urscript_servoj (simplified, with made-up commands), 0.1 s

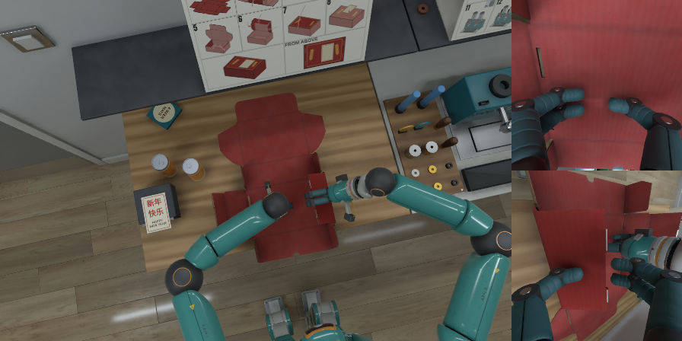R joints 93 64 -66 99 110 -63 -38, 517 -76 130, 0 55 -83, 1 83 55, 35, tips 0 -26 129, 12 26 130, -12 26 131. L joints 97 39 -78 87 -97 81 -22, 519 54 0, 1 1 -100, -1 -100 -1, 30, tips 0 23 128, 12 -23 129, -12 -24 129. Torso joints 425. Base. Camera 449 119 1193, 18 -3 -98, -20 -98 0
right: servoj([1.6234, 1.1148, -1.1445, 1.7294, 1.9158, -1.0946, -0.6689])
right: rq_move(184)
right: set_thumb([0.000, -0.026, 0.129])
right: set_index([0.012, 0.026, 0.130])
right: set_middle([-0.012, 0.026, 0.131])
left: servoj([1.6893, 0.6885, -1.3648, 1.5130, -1.7000, 1.4128, -0.3868])
left: rq_move(195)
left: set_thumb([0.000, 0.023, 0.128])
left: set_index([0.012, -0.023, 0.129])
left: set_middle([-0.012, -0.024, 0.129])
set_torso([0.425])
set_base([0.000, 0.000, 0.0000])

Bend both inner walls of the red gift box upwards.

right: servoj([1.6253, 1.1104, -1.1382, 1.7250, 1.9185, -1.0934, -0.6692])
right: rq_move(185)
right: set_thumb([0.000, -0.026, 0.130])
left: servoj([1.6825, 0.6844, -1.3689, 1.5075, -1.7024, 1.4057, -0.3897])
left: rq_move(187)
left: set_thumb([0.000, 0.026, 0.130])
left: set_index([0.012, -0.024, 0.131])
left: set_middle([-0.012, -0.025, 0.130])
